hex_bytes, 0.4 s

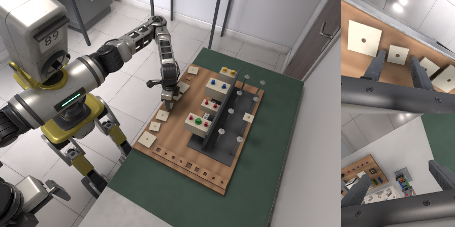R -278 507 66, 0 100 0, 67 0 74, 110. L -4 825 612, 0 100 0, 24 0 97, 47. Base. Camera 877, 0 83 55, 100 0 0

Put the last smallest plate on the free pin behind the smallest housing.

8008008008008008000008057F88B7800800800924800800800
